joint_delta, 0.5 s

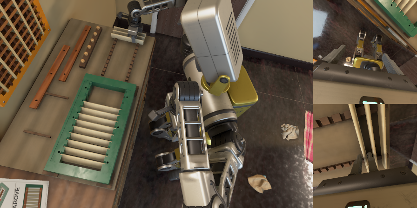R joints 79 111 -89 116 -94 82 -151, 245 -514 56, -2 -7 -100, -38 -92 7, 18. L joints 128 37 -78 130 -44 95 -82, 217 103 285, 0 0 -100, 0 -100 0, 110. Torso joints 365. Base. Camera 403 340 950, -20 -42 -89, -97 20 12

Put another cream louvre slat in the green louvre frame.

R499500499500499498501482 B500500500
